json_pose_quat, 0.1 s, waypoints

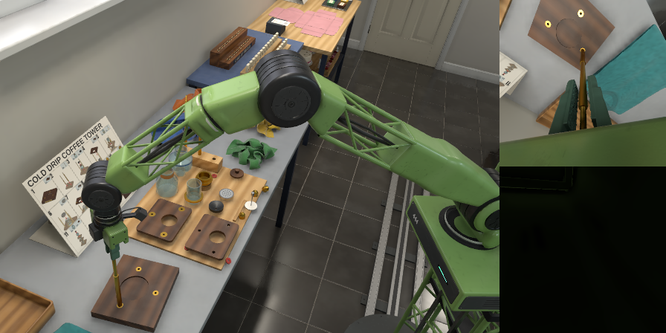R 1051 62 255, 0 0 -100, -58 82 0, 17. Base. Camera 841 824 1189, -12 -77 -63, -99 7 10
{"arm": {"position": [1.051, 0.062, 0.255], "rotation": [0.002, -0.302, 0.953, 0.001], "gripper": 0.017}, "base": [0.000, 0.000, 0.000]}

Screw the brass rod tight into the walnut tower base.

{"arm": {"position": [1.051, 0.062, 0.254], "rotation": [0.002, -0.531, 0.847, 0.002]}}
